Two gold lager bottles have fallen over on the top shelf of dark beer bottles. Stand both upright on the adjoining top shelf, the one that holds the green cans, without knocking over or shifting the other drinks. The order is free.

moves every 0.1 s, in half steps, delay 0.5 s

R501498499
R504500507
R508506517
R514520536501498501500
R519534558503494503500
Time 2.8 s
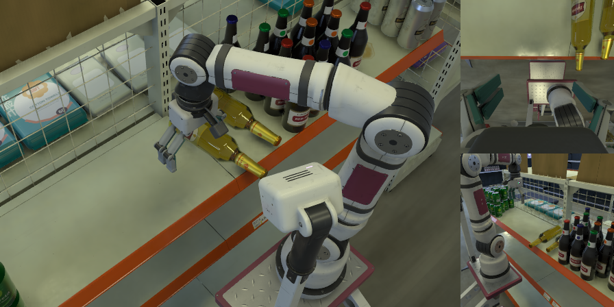C553 R495733428500600501574500567120e578671397

R523544576505492506500
R526552584505492506487
R528556585505490506500
R526558586505490506474
R526560584507490507500
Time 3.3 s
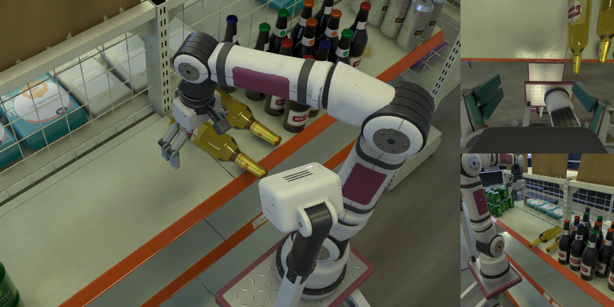C553 R498738436499600501573500569120e578671398

R525562582507490507500
R523562576507492505500
R519562566507492505500
R514552549
R508536530503498503500
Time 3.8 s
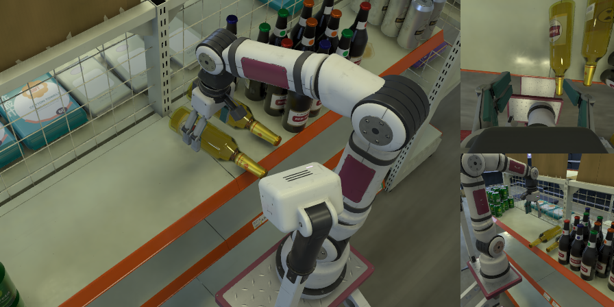C553 R504753457494600505567501574094e575670400

R502518511
hold
hold
hold
hold
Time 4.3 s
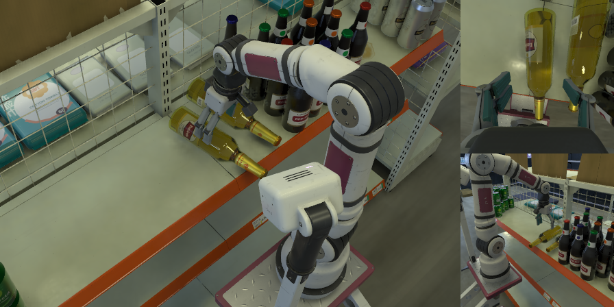C553 R509769474489599508562500579094e566670407

hold
R501494499
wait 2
R501498499
R500508500
R497522503
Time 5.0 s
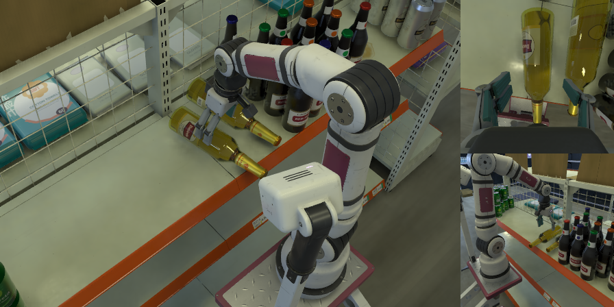C553 R509771475489599508561500579094e564670409

R494544508
R491562511
R488568511
R488558508
R491542505
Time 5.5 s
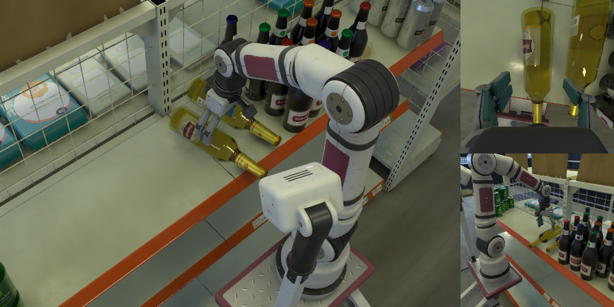C553 R509772475489599508561500579094e564670409

R496526504
R499510501
R501500499
hold
R501496499500500500460
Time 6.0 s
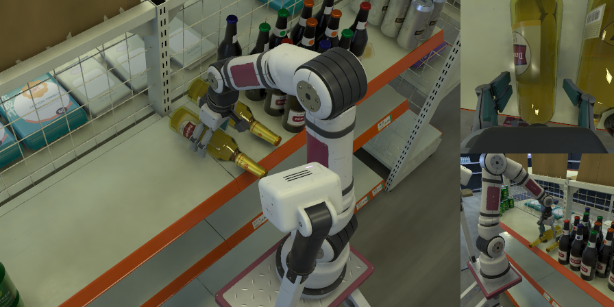C553 R505790478489599508561500579094e551672418

R501498499500500500460
R501498499500500500460
R501496499500500500472
hold
hold
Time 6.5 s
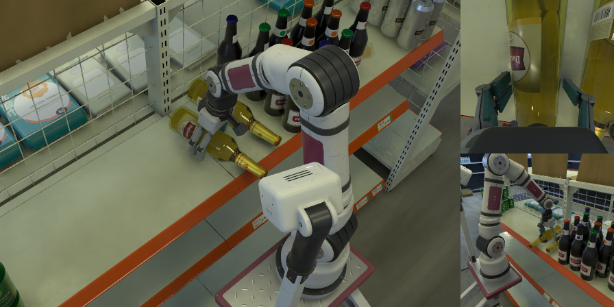C553 R505791478489599508561500579094e550673419

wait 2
R504480499
R506462497
R506432495
R509406492
R509416492
R506444495
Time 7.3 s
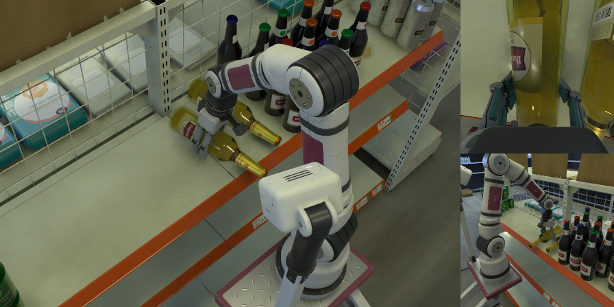C553 R505792478489599508561500579069e550673419

R503470497
hold
hold
hold
hold
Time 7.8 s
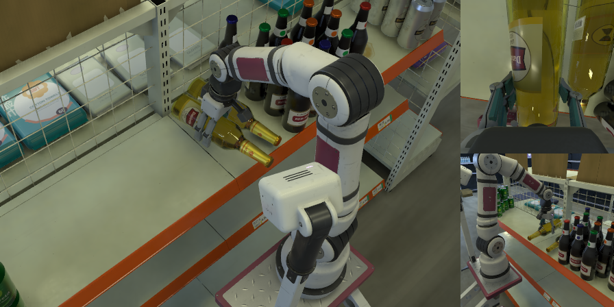C553 R507776477489599508561500579069e559671412

R491486490500502500500
R480484480497504500500
R468480467489508499500
R461478460480514499500
R457478458475520499500
R458478459470522500500
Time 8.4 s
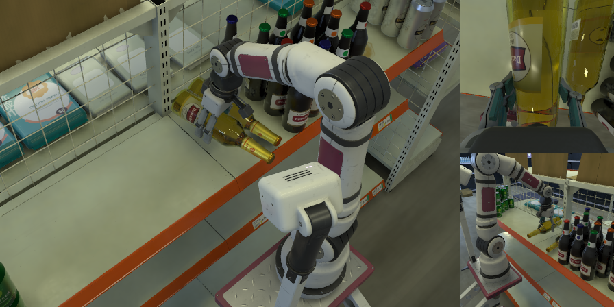C553 R507774477489599508562500579069e561670411

R460478461469522498500
R461478462469522498500
R461480462469522498500
R461480462469522498500
R461480462469522498500
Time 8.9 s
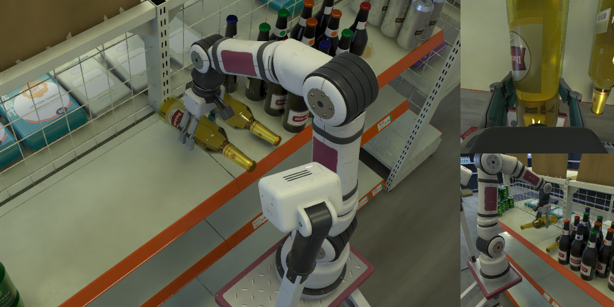C553 R497770467491599493571511569069e556671413

R461480462469522498500
R460482464470522497500
R460482464470522497500
R460482464470522500500
R460480464470522500500
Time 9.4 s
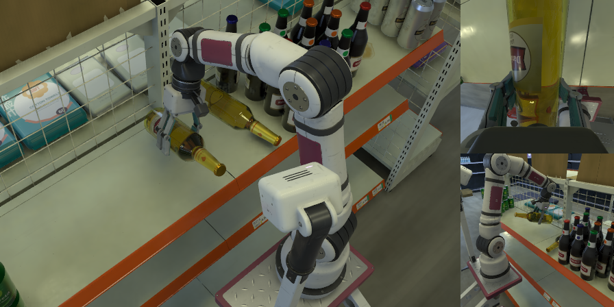C553 R485767457490593465584526547069e547673419

R460480464470522497500
R460482464469522498500
R461482465469522498500e475510509
R461482465469522498500
R460484464470522497500
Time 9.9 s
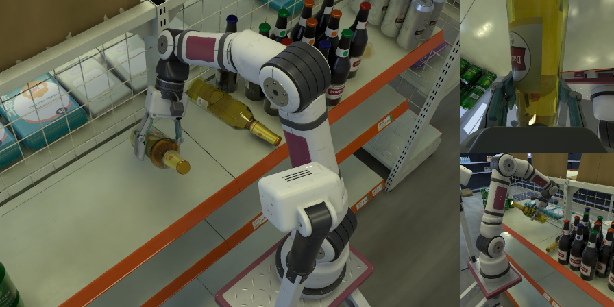C553 R473765447482580443592534519069e539676424

R461484465470522497500
R460484464470522497500
R458484465470522497500
R459484467469522498500
R459484467469522498500
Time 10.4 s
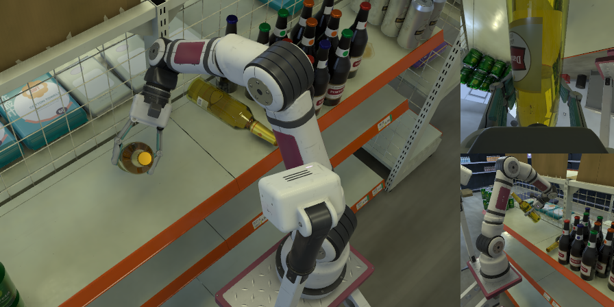C553 R460762436470559426594531486069e532680428

R459488467472522498500
R458488465472522498500
R459494467470522497500
R461498468470522497500
R465506470476518497500
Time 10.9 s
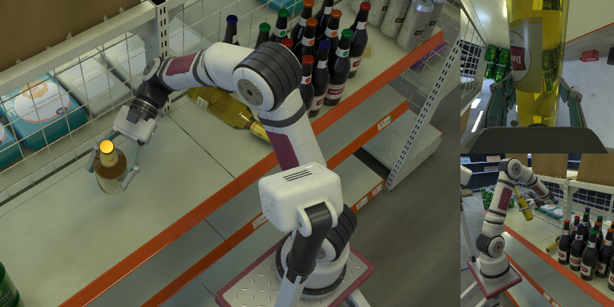C553 R449760427456540419590521461069e528682429

R470516473483514499500
R480524483490508498500
R491526490
R499522496500500500500
R503518497
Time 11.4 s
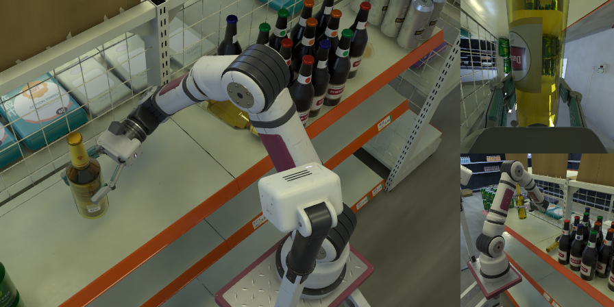C553 R437760418440519422580505440069e523684430

R504512499
R503508500
Re492506497
hold
R503492497
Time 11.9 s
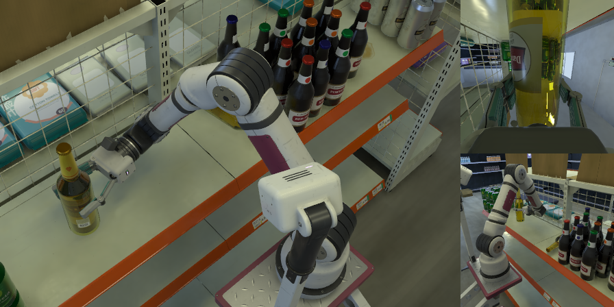C553 R433768415437514424577500436069e517689432

hold
hold
R503492500
hold
R504490502
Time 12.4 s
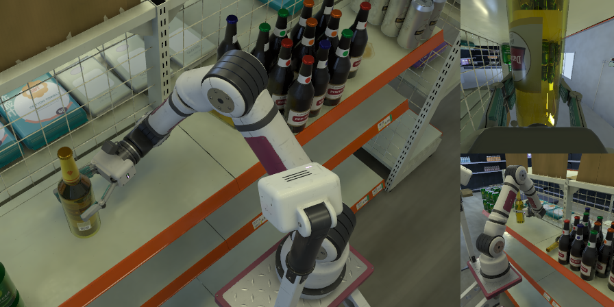C553 R433771415437514424577500436069e514691433

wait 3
R504496499
R504500499
R503500500
hold
R503498500
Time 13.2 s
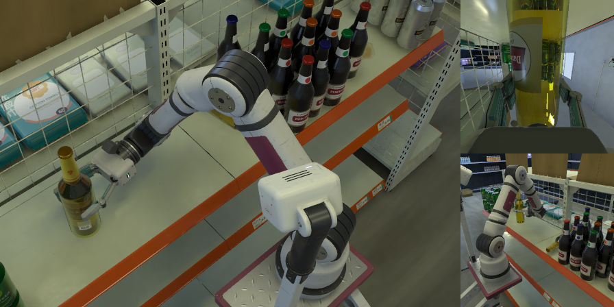C553 R433770415437515424577500436069e515690433

hold
hold
R501502499500502500527
hold
hold
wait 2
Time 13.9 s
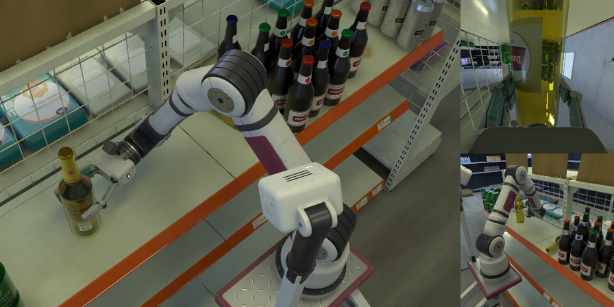C553 R433771415437514424577500436069e514691433

R503496500
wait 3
R511494509
R521494521
R539492540501498501500
R552490555507494502500
R560488559515488502500
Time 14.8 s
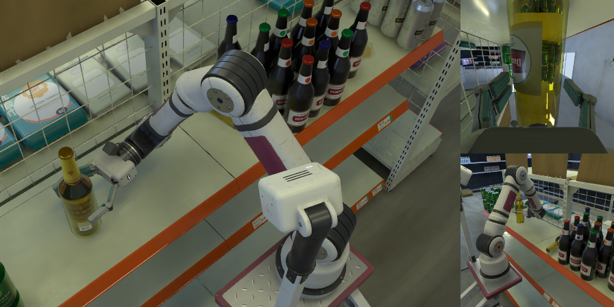C553 R433772415436514424577500436097e514691433

R561490550524482503500
R557492546530478503500
R553492538531478502500
R553492533531478502500
R555492534530478503500
